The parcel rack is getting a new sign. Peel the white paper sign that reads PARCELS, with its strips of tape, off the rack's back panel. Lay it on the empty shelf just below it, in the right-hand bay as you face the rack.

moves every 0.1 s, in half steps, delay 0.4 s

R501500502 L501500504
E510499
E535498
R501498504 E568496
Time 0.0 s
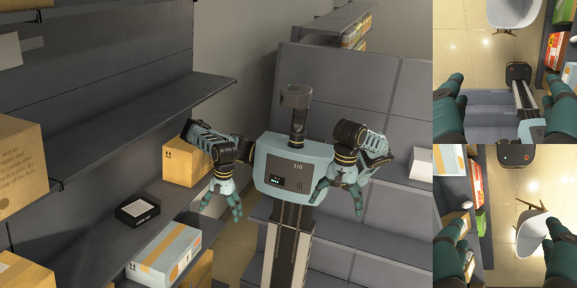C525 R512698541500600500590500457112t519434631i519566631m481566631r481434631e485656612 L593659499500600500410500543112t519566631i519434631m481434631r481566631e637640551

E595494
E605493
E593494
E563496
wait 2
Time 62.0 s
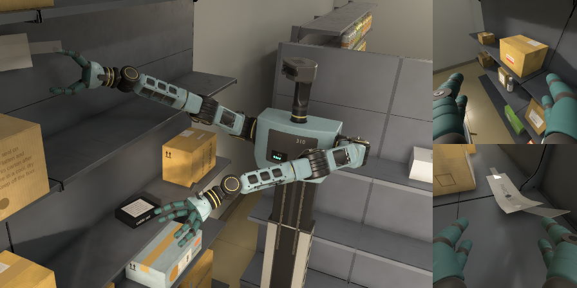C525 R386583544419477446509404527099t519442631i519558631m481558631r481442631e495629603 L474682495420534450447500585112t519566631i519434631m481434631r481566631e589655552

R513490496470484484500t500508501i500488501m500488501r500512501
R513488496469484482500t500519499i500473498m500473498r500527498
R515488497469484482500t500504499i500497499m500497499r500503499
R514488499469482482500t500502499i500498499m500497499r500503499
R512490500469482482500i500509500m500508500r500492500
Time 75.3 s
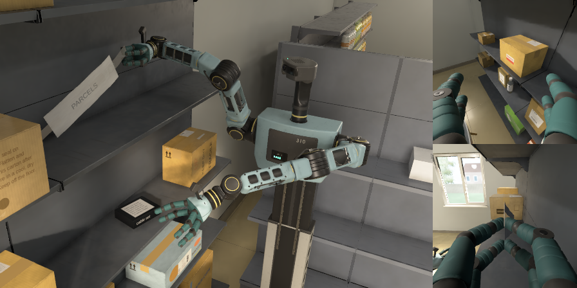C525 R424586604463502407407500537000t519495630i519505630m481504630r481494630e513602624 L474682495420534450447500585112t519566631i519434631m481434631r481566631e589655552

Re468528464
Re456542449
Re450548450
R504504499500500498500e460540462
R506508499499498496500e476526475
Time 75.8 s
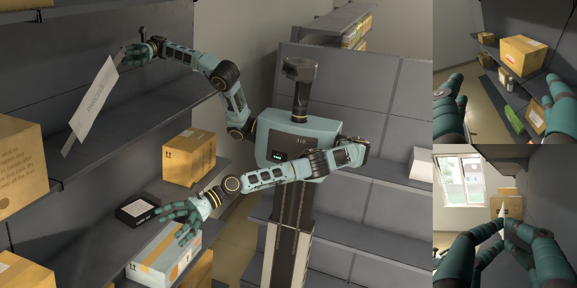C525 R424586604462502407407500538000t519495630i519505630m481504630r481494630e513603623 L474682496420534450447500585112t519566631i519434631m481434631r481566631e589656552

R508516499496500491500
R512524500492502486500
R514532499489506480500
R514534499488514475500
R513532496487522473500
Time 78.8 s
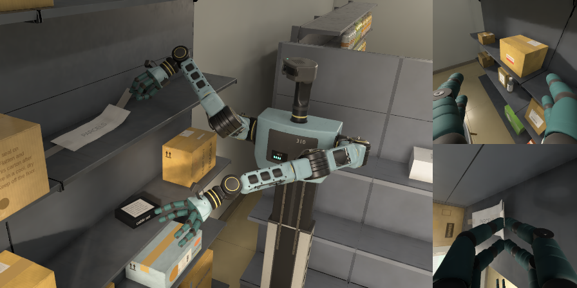C525 R431620608429557458523575562000t519495630i519505630m481504630r481494630e515635589 L474682495420534450447500585112t519566631i519434631m481434631r481566631e589656552

R509514504
R509504504502500498500
hold
R508496501
hold
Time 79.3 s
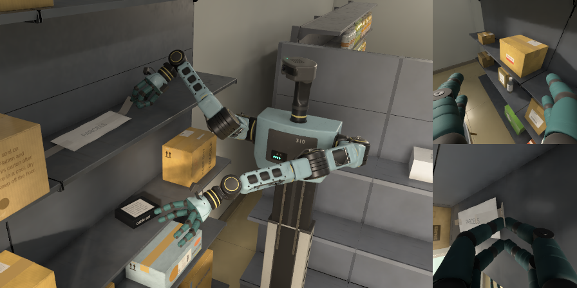C525 R431629610434564461530571564000t519495630i519505630m481504630r481494630e514636588 L473683495420534450447500585112t519566631i519434631m481434631r481566631e589655552

Rt500513494i501476485m500478487r500522487
R508496501t500506497i500489494m500489495r500510495
R509494504t500499500i500501500m500501500r500499500
R511492506t500497500i500503500m500503500r500497500
R511492508t500500499i500500499m500500499r500501500
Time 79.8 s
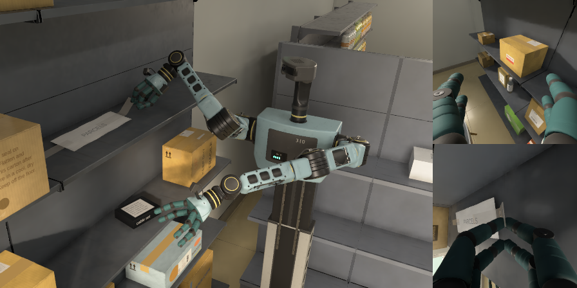C525 R431629610434564461531570564000t519495630i519505630m481504630r481494630e513636588 L473682495420534450447500585112t519566631i519434631m481434631r481566631e589655552

R511492508t500499500i500501500m500501500r500499500
R509494506t500498500i500502500m500502500r500498500
R509494506t500487501i500513500m500512500r500490500
R509494506t500492501i500509500m500506500r500496500
R509492506t500488500i500517499m500513500r500489500
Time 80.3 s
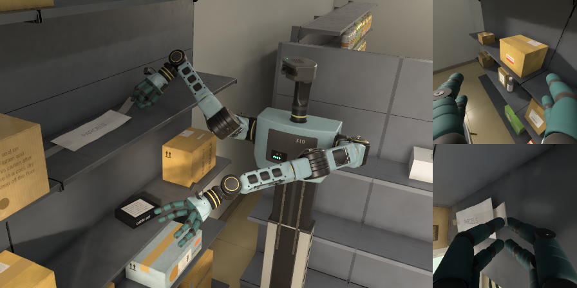C525 R432629611434564461531570564000t519493630i519507631m481506630r481492631e513636588 L474682495420534450447500585112t519566631i519434631m481434631r481566631e589655552

R509492508t500498500i500510499m500504500r500496500
R507492507t500492500i500516498m500511500r500490500
R506494509t500497500i500507500m500505500r500495500
R506494509t500492500i500505500m500509500r500491500
R506494509t500496500i500498501m500505500r500495500
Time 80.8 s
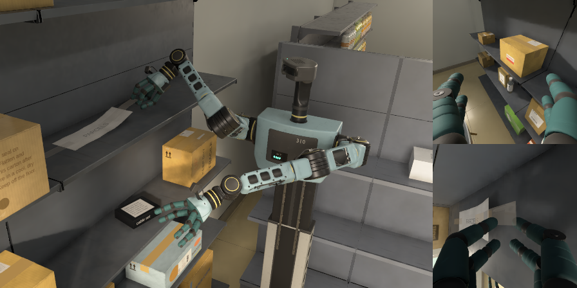C525 R433628612434564461531570565023t519481631i519520631m481517631r481483631e513635589 L474683495420534450447500585112t519566631i519434631m481434631r481566631e589655552

R507494507t500493500i500502501m500508500r500492500
R507494507t500497500i500500501m500504500r500496500
R507494507t500493500i500505500m500507500r500493500
R507494507t500497500i500502500m500503500r500497500
R507494507t500493500i500507500m500507500r500493500
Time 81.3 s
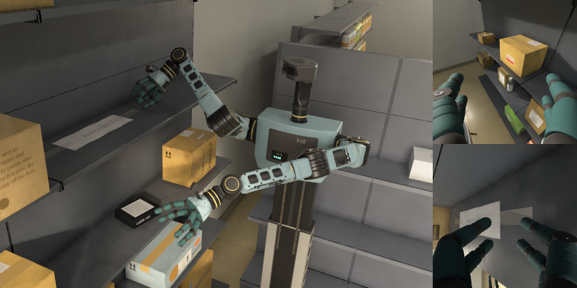C525 R433627614434564461531570564039t519473631i519529630m481526631r481474631e513634589 L474682496420534450447500585112t519566631i519434631m481434631r481566631e589655552

R507496507t500498500i500503500m500503500r500497500
R507496507t500493500i500508500m500507500r500492500
R507496507
R507494505m500505500r500495500
Ri500502500
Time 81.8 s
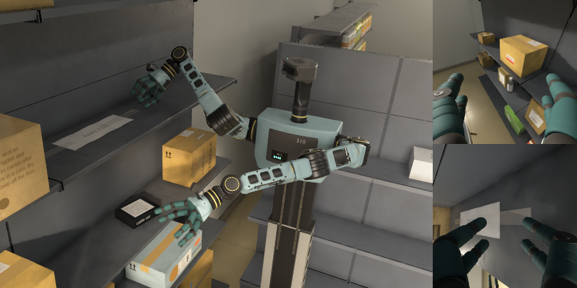C525 R434626615434564461531570564052t519466631i519534631m481534631r481466631e512633590 L474682495420534450447500585112t519566631i519434631m481434631r481566631e589655552

hold
R504498503
hold
Rt500498500i500502500m500502500r500498500
R506494499498500502500t500497500i500503500m500503500r500497500
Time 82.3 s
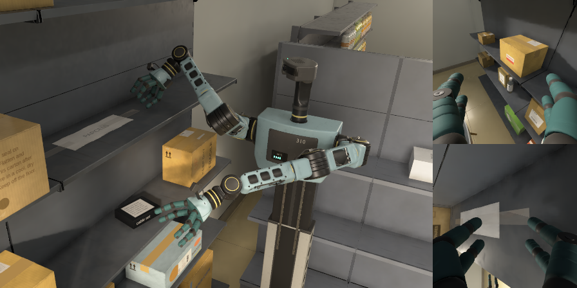C525 R434625616434564461531570564063t519460631i519540631m481540631r481460631e512633590 L474682495420534450447500585112t519566631i519434631m481434631r481566631e589655552

R511486496t500498500i500502500m500502500r500498500
R516470489493500503500t500495500i500505500m500505500r500495500
R522454480489500506500t500498500i500502500m500502500r500498500
R528440467484498507500t500494500i500507500m500506500r500494500
R537434452480496509500t500498500i500502500m500502500r500498500
R542434435478492508500t500493500i500507500m500507500r500493500
R547438419476488508500t500498500i500502500m500502500r500498500
